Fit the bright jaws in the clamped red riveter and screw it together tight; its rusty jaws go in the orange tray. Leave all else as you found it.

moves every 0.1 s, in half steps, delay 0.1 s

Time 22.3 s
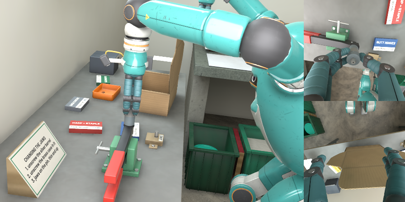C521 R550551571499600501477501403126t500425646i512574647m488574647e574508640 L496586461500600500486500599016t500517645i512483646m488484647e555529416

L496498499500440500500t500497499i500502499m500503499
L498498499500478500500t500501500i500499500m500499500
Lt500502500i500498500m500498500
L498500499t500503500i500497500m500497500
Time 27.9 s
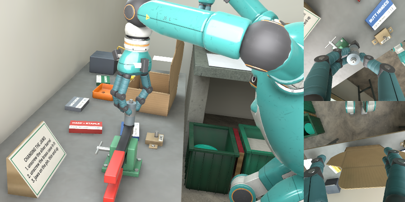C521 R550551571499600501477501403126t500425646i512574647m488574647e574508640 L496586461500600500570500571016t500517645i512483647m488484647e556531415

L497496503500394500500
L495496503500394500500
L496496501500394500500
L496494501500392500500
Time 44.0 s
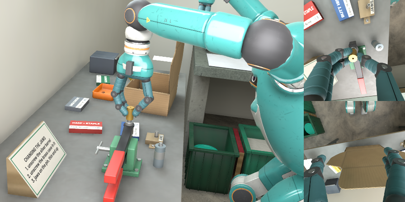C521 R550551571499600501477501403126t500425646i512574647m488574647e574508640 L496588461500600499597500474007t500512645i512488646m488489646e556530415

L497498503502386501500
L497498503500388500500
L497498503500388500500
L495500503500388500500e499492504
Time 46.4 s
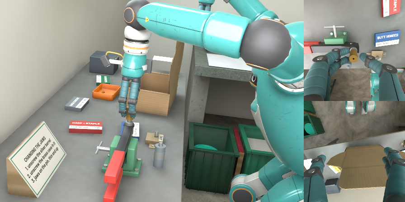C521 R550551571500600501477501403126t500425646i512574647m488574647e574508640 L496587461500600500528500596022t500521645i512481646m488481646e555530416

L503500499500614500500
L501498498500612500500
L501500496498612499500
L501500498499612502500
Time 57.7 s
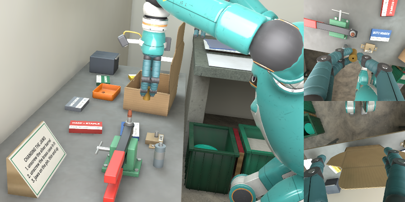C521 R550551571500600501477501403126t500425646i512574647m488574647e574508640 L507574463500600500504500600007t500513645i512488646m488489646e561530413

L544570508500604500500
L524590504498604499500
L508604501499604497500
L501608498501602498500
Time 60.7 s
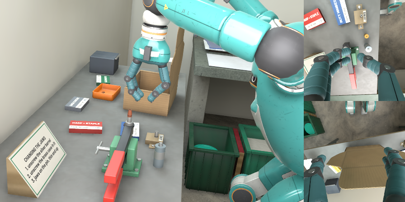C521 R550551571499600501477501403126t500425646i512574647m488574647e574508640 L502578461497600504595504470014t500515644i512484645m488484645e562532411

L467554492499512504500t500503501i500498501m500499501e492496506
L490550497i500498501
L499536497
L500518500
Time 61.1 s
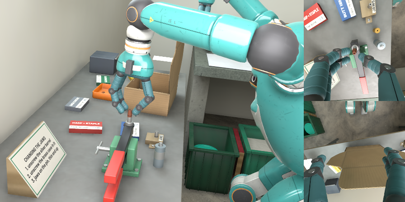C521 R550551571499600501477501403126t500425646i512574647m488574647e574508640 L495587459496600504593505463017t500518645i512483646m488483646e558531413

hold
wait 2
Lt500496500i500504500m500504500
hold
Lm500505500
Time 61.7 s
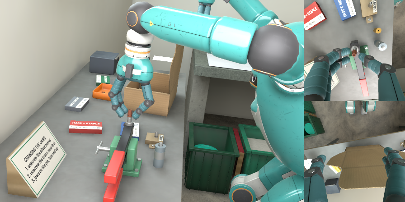C521 R550551571500600501477501403126t500425646i512574647m488574647e574508640 L495588459496600504593505463017t500518645i512483646m488483646e559532413

Lt500496500i500504500m500505500
L500500500500498500500i500504500m500505500
Lt500496500i500504500m500505500
L500500500500498500500t500496500i500504500m500505500
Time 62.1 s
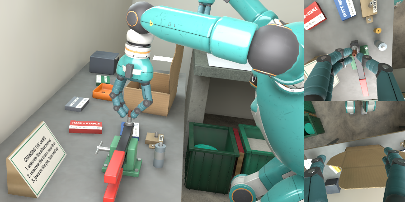C521 R550551571500600501477501403126t500425646i512574647m488574647e574508640 L495588459496600504593505464007t500513645i512488646m488489647e559532413

Lt500501500i500499500m500505500
Lt500499500i500501500m500501500
L500500500501498498500t500496498i500504498m500502498
Lt500492496i500507497m500504497
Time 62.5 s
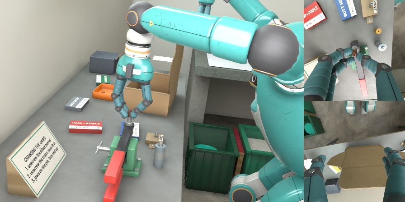C521 R550551571500600501477501403126t500425646i512574647m488574647e574508640 L495588459496600504593505465004t500512645i512488647m488494647e559532413

Lt500491496i500508497m500505497
L500494500i500508497
L500486500t500494498i500509497
L500482500
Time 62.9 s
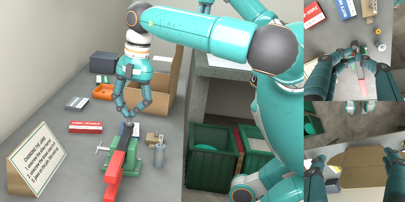C521 R550551571500600501477501403126t500425646i512574647m488574647e574508640 L495588459497600504594504466000t500509644i512489647m488498644e558532413

L500484500
Li500510496
L500498500
hold
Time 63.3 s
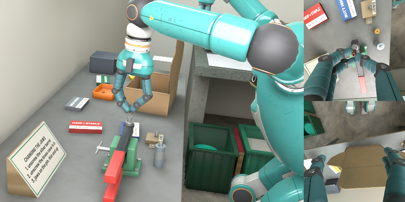C521 R550551571500600501477501403126t500425646i512574647m488574647e574508640 L495585459497600504594505466000t500509644i512489647m488498644e558531413

hold
L500482506501506503500
L497466516501516503500
L489466547501526504500
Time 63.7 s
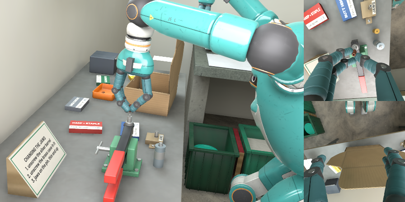C521 R550551571500600501477501403126t500425646i512574647m488574647e574508640 L495584460496600504593505464000t500509644i512489647m488498644e558531414

L479478579500532506500
L473490605500536506500
L471498617500538506500
L470500621498540506500e434472574
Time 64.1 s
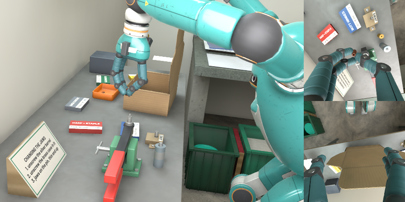C521 R550551571500600501477501403126t500425646i512574647m488574647e574508640 L491578475494600506583509444000t500509644i512489647m488498644e550527420

L470500621500540506500e437476579
L469498622499540508500e442480582
L472500621499538508500e445486587
L469498622499538508500e449490593
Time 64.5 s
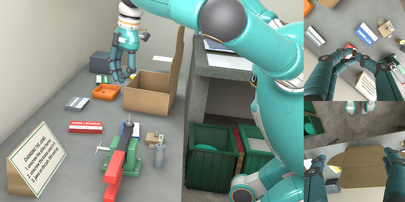C521 R550551571500600501477501403126t500425646i512574647m488574647e574508640 L485579501491599507562511423000t500509644i512489647m488498644e536522437

L470498621499540508500e455496595
L470500621498540508500e459500602
L470500621498538508500e466504607
L472500621497538510500e473508609
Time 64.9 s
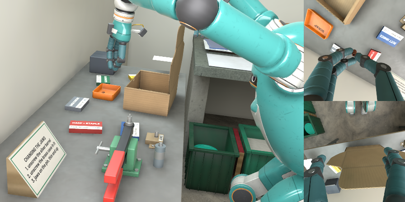C521 R550551571500600501477501403126t500425646i512574647m488574647e574508640 L478578527489599509537513408000t500509644i512489647m488498644e526521458

L472500621499540510500e478514615
L470500621499540510500e487516620
L471510617497540510500
L475534605496544511500
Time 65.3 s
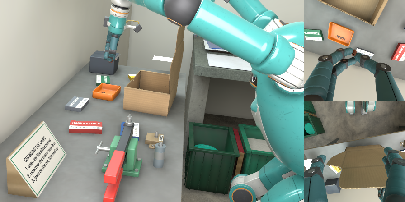C521 R550551571499600501477501403126t500425646i512574647m488574647e574508640 L472579553486598511508512401000t500509644i512489647m488498644e521524484

L478564583494546511500
L484590550494542511500i500511495
L491598520496538511500e488548505
L497580503498528508500e491530489
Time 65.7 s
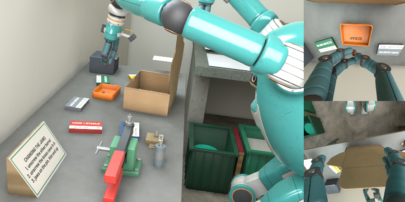C521 R550551571500600501477501403126t500425646i512574647m488574647e574508640 L468591571483598512475508403000t500509644i512489647m488498644e521534502

L500554500498516506500
L500526500499508504500
hold
hold
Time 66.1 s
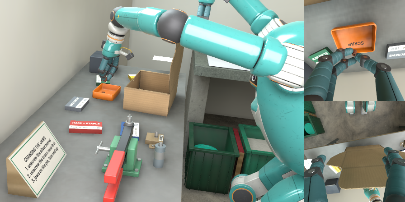C521 R550551571500600501477501403126t500425646i512574647m488574647e574508640 L467604572480597513461505408000t500509644i512490646m488498644e519539501

hold
L500500500
L502502501
L504516499500502500500
L507530498500506500500
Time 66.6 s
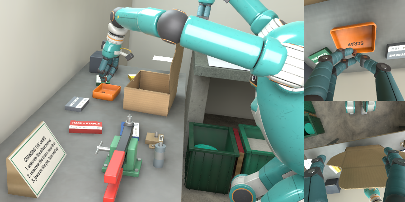C521 R550551571500600501477501403126t500425646i512574647m488574647e574508640 L467604572480597514461505408000t500509644i512490646m488498644e519539501

L509542497500508500500
L511542497500506500500
L509536499
L503524499500502500500
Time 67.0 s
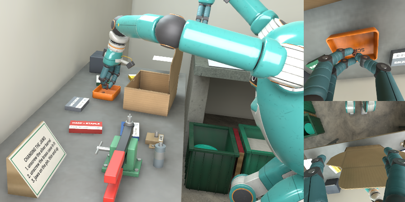C521 R550551571500600501477501403126t500425646i512574647m488574647e574508640 L469612571481597515457505410000t500509644i512490646m488498644e518543499

L500514500
hold
hold
hold
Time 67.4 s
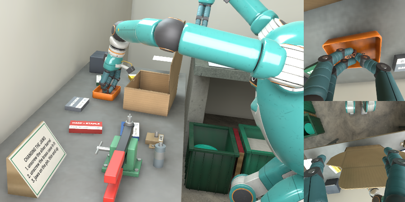C521 R550551571500600501477501403126t500425646i512574647m488574647e574508640 L470615571481597515456505411000t500509644i512490646m488498644e518545498

Lt500498499i500506498
L500500500500498500500t500501500i500501500m500501500
Lt500501500i500498500m500498500
Lt500502500i500497500m500496500
Lt500503500i500496500m500495501
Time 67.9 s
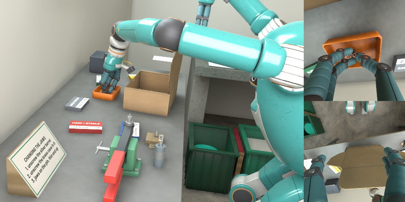C521 R550551571500600501477501403126t500425646i512574647m488574647e574508640 L470615571481597515457505410000t500511645i512489647m488498644e518545498

L500496500501498498500t500507500i500494499m500490501
L500480500i500496500m500490502
L500460500t500505501m500490502
Re501500498 L501438498e505464497
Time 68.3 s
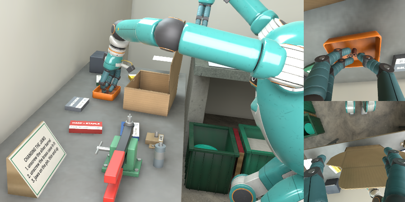C521 R550551571500600501477501403126t500425646i512574647m488574647e574508640 L470614571482597515457506410012t500516645i512483646m488490645e518544498

L504424495499502497500m500496501e508458496
L515414473497504495500e505448478
L527416448496504492500e504446447
L541444417496504492500
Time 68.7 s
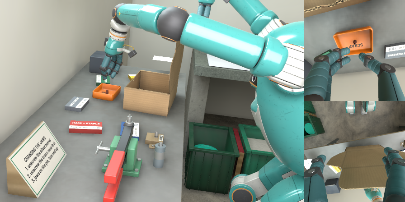C521 R550551571500600501477501403126t500425646i512574647m488574647e574508640 L471598569483598514456505410018t500519646i512483647m488484646e519535496

L551474399496502492500
L556492390494502492500
L559500389494504492500e518482386
L559502389496504492500e525486388
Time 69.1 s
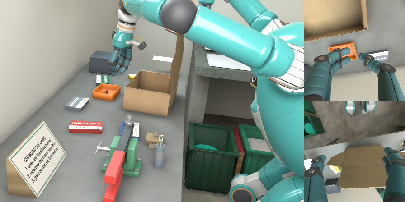C521 R550551571499600501477500403126t500425646i512574647m488574647e574508640 L481590549488599511455505411018t500519646i512483647m488483646e520528474

L557502386496502492500e533492391
L557504386495502490500e537500396
L557502388497504491500e546502397
L557502388496504492500e553506401
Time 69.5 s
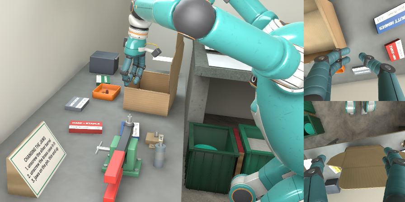C521 R550551571500600501477501403126t500425646i512574647m488574647e574508640 L494590525494599509453505412018t500519646i512483647m488483646e527526450

L557504386494502492500e560508404
L557508388494502492500e567510410
L555516394496504492500
L545544413497504491500
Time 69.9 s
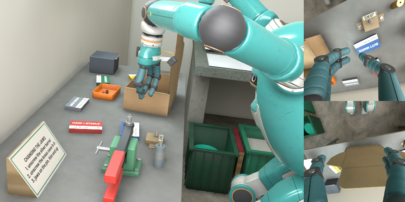C521 R550551571499600501477500403126t500425646i512574647m488574647e574508640 L506591501498600506451505413018t500519646i512483647m488483646e540527429

L530566438495504490500
L515566467
L506550489497502497500
L501526498
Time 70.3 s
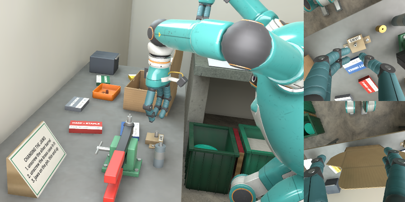C521 R550551571500600501477501403126t500425646i512574647m488574647e574508640 L514602487504600504449506414018t500519646i512483647m488483646e548532420

hold
hold
L500500500
L500502500
L502512501
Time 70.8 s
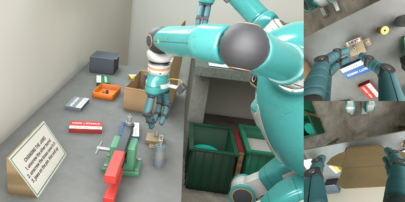C521 R550551571499600501477501403126t500425646i512574647m488574647e574508640 L514605486505600503449505414018t500519646i512483647m488483646e547533420

L502524501
L502530501
L502530501t500499500i500501500
L502524501t500496499i500503499m500502500
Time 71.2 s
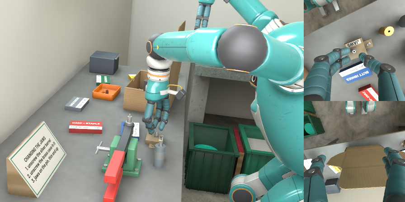C521 R550551571500600501477501403126t500425646i512574647m488574647e574508640 L514610486505600503449505414018t500519646i512483647m488483646e547534420

L502516501t500496500i500504500
L502510501500498500500t500495500i500505500m500504500
L500504500t500496500i500504500m500504500
Lt500496500i500505500m500504500
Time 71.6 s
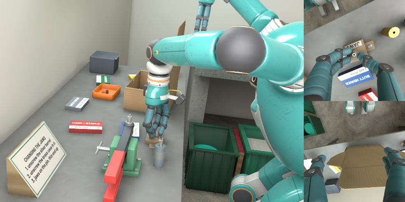C521 R550551571499600501477501403126t500425646i512574647m488574647e574508640 L514613486505600503449505414011t500515645i512487647m488486646e546535421

Lt500495500i500505500m500504500
L500502500500498500500i500505500m500504500
Lt500501500i500500499m500504500
Li500499499m500504500
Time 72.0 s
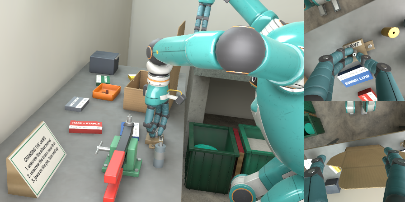C521 R550551571500600501477501403126t500425646i512574647m488574647e574508640 L514613486504600503450505413004t500512646i512489647m488490646e546535421

Lm500504500
L500502500500498500500t500499500i500501500m500499500
Lt500496499i500504499m500501499
Lt500492497i500507498m500503498
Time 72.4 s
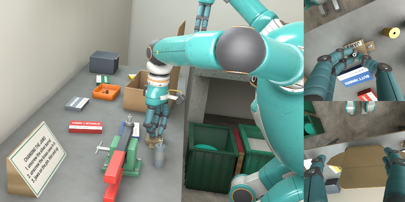C521 R550551571500600501477501403126t500425646i512574647m488574647e574508640 L514613486504600503451505413004t500512645i512488647m488493646e546535421

L500502500501498498500t500490496i500508497m500506497
L500494500i500508497
L500488500i500509497
L500484500t500497499i500507498m500499501
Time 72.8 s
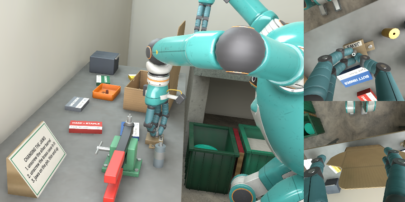C521 R550551571500600501477501403126t500425646i512574647m488574647e574508640 L514612486505600503452505413000t500508644i512489647m488497644e546535421

L502484501i500507497
Li500508497
L500496500m500501500
hold
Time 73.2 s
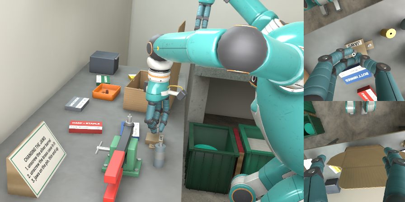C521 R550551571500600501477501403126t500425646i512574647m488574647e574508640 L515610486505600503452505413000t500509645i512489647m488496645e547534420

hold
L500482500500490500500
L500462500499478502500
L502434501499462502500e516480495
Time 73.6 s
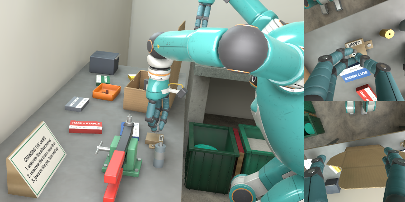C521 R550551571500600501477501403126t500425646i512574647m488574647e574508640 L514607486505600504456505410000t500509645i512489647m488497645e547534420

L503414499498448499500e519474493
L496398492498434499500
L489398482500426500500
L472416457500420500500t500494498i500509497m500501500
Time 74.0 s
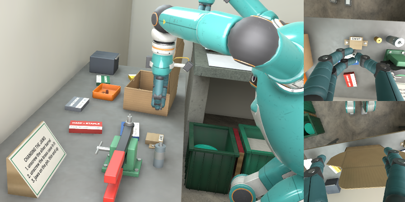C521 R550551571500600501477501403126t500425646i512574647m488574647e574508640 L514588485502600504496504400000t500509645i512489647m488497645e551530419

L454442433500416500500i500510496m500502499
L442472418500422500500t500493497
L438494413500428500500t500493497i500511496m500502499
L443510423502436501500m500502499
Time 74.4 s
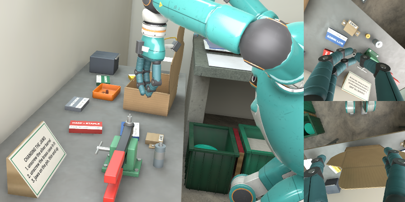C521 R550551571499600501477501403126t500425646i512574647m488574647e574508640 L503578471500600504552504415000t500509645i512489647m488498644e556530416

L453520437502442501500
L472528464500456500500
L488530484500470500500
L497520497499484502500
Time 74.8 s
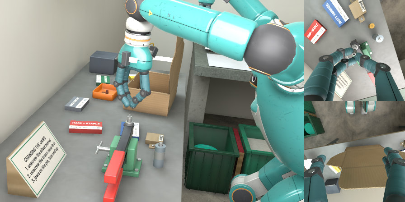C521 R550551571500600501477501403126t500425646i512574647m488574647e574508640 L495583460498600505580504440000t500509645i512490647m488498644e557532414

L500508500
hold
L500500500
hold
L499504497506500502500
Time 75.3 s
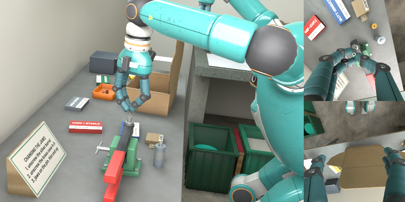C521 R550551571500600501477501403126t500425646i512574647m488574647e574508640 L495584460497600505583505444000t500509645i512490647m488498644e558532413

L499510496510500503500
L499512496508500502500
L500512500
L499510502
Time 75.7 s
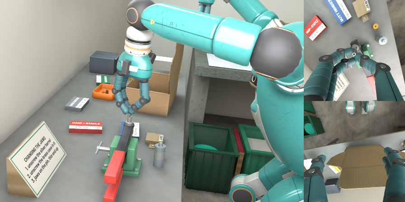C521 R550551571499600501477501403126t500425646i512574647m488574647e574508640 L495586459496599509583509445000t500509645i512490647m488498644e560533412

L500510500
L500506500
Lt500495498i500510496m500501500
hold
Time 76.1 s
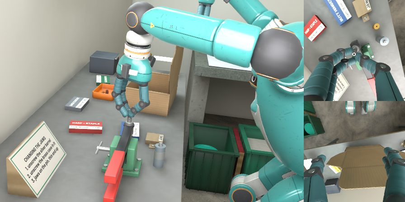C521 R550551571500600501477501403126t500425646i512574647m488574647e574508640 L495588459495599510583509445000t500509645i512490647m488498644e560533412

hold
L500500500501500498500t500497499i500505498
Lt500499500i500500501m500500499
L500500500500498500500t500501500i500498500m500498500
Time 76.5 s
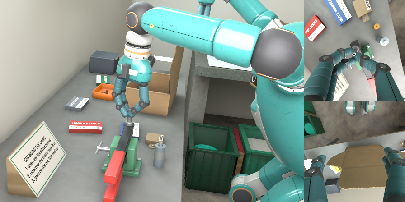C521 R550551571500600501477501403126t500425646i512574647m488574647e574508640 L495588459496599510583509445000t500509645i512490647m488498644e560533412

Lt500503500i500497500m500497500
Lt500504499i500497499m500495500
L500498500t500508500i500493499m500489501
L500484500500498500500i500495499m500488501
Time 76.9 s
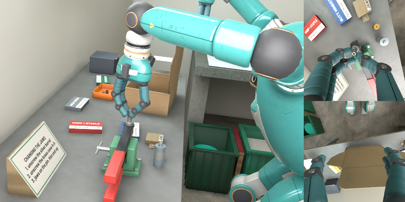C521 R550551571500600501477501403126t500425646i512574647m488574647e574508640 L495588459496599510583509445003t500512645i512487647m488496644e560533412

L502466501m500489502
L508452502501492498500
L517448505499486497500t500504500i500496500m500493501
L544462512497480497500t500505500m500494501
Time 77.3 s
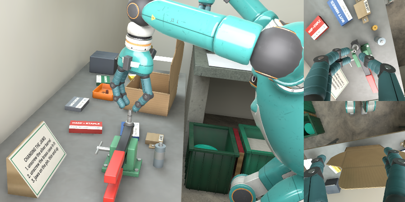C521 R550551571500600501477501403126t500425646i512574647m488574647e574508640 L495582459496599510585509448018t500518645i512482646m488484646e560532412

L572484517496476494500t500504500
L588514522496470494500
L586540521496464494500
L562572516496464494500
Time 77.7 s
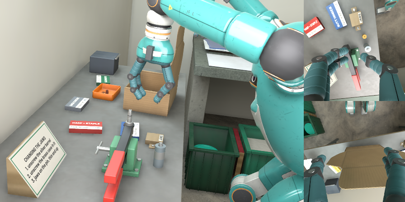C521 R550551571500600501477501403126t500425646i512574647m488574647e574508640 L509578463497600506593505463027t500523645i512479647m488479647e565533410

L535596509495466496500
L513602504495468496500
L501592503497474497500
L499570502497482497500
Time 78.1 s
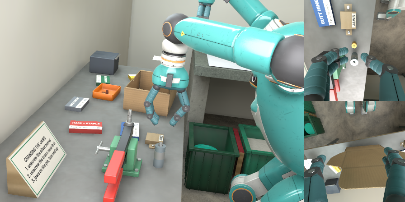C521 R550551571500600501477501403126t500425646i512574647m488574647e574508640 L518596465499600502599501488027t500523645i512478647m488478647e569534408

L500546500498488499500
L500522500
hold
L500498500500500500500
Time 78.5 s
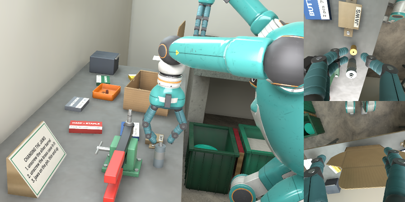C521 R550551571500600501477501403126t500425646i512574647m488574647e574508640 L518607465500600500600500498027t500523645i512478647m488478647e566535409

hold
L498502499
L497516501
L499530502t500497500i500503500m500503500
L502534501t500496499i500503499m500503499
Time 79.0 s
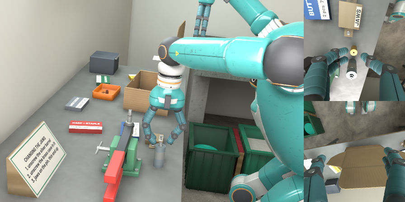C521 R550551571499600501477501403126t500425646i512574647m488574647e574508640 L518608465500600500600500498027t500523645i512478647m488478647e566535409

L500530500t500497500i500503500m500503500
L500518500t500496500i500505500m500505500
L500506500499498502500t500496500
Lt500496500i500504500m500505500
